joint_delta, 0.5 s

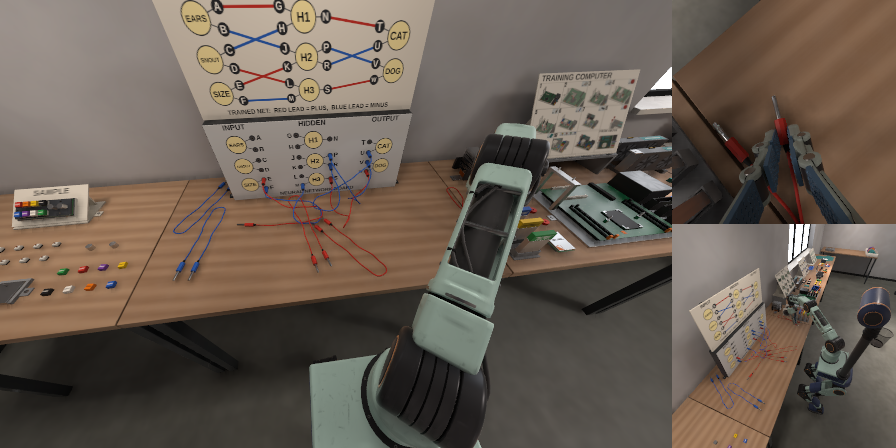R joints 37 60 -8 51 2 90 164, 448 -382 28, -33 18 -93, 45 89 1, 13. Torso joints 236. Base. Head -7 47. Camera -1 125 592, 67 -9 -74, -13 -99 0

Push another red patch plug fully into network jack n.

R427397510560429518361487 E500500
